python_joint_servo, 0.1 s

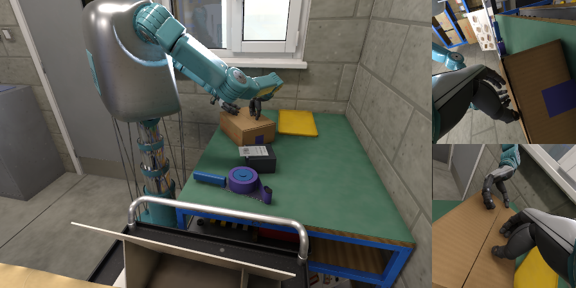R joints 42 31 -45 65 84 -65 -65, 492 -187 940, -3 4 -100, 24 97 4, 35, tips 17 22 124, 22 72 126, 4 72 126. L joints 53 16 -94 60 -14 31 -7, 464 -69 935, 62 -63 -46, 68 73 -7, 71, tips 13 -4 124, 20 -90 125, 4 -89 125. Torso joints 472. Base. Camera -238 -1043 1409, 44 75 -49, 86 -52 -3
right.servo_j([0.738, 0.533, -0.794, 1.137, 1.464, -1.140, -1.137])
right.gripper.move(0.035)
right.move_thumb(0.017, 0.022, 0.124)
right.move_index(0.022, 0.072, 0.126)
right.move_middle(0.004, 0.072, 0.126)
left.servo_j([0.921, 0.281, -1.647, 1.048, -0.248, 0.535, -0.116])
left.gripper.move(0.071)
left.move_thumb(0.013, -0.004, 0.124)
left.move_index(0.020, -0.090, 0.125)
left.move_middle(0.004, -0.089, 0.125)
torso.move(0.472)
base.move(0.000, 0.000, 0.000)

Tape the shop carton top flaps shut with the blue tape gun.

right.servo_j([0.715, 0.580, -0.774, 1.229, 1.459, -1.130, -1.059])
right.gripper.move(0.057)
right.move_thumb(0.019, 0.007, 0.125)
right.move_index(0.021, 0.079, 0.125)
right.move_middle(0.004, 0.079, 0.125)
left.servo_j([0.912, 0.275, -1.647, 1.039, -0.249, 0.525, -0.118])
left.gripper.move(0.070)
left.move_thumb(0.018, -0.004, 0.124)
left.move_index(0.024, -0.088, 0.126)
